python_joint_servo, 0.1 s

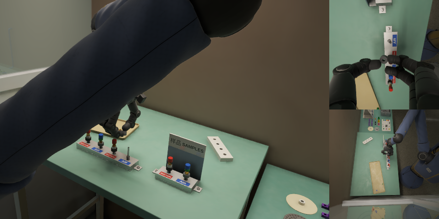R joints 25 136 -18 131 -69 37 -7, 378 -596 96, 2 0 -100, -61 79 -1, 10, tips 0 -18 159, 15 16 161, -15 13 159. Torso joints 433. Base. Camera -394 -479 501, 88 -30 -37, -28 -95 9
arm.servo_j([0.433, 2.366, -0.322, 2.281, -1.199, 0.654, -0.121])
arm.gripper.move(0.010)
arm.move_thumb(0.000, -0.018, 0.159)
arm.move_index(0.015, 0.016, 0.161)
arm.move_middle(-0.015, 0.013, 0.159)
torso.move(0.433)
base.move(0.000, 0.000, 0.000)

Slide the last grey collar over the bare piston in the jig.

arm.servo_j([0.484, 2.386, -0.378, 2.317, -1.200, 0.650, -0.228])
arm.gripper.move(0.000)
arm.move_thumb(0.000, -0.015, 0.157)
arm.move_index(0.015, 0.013, 0.159)
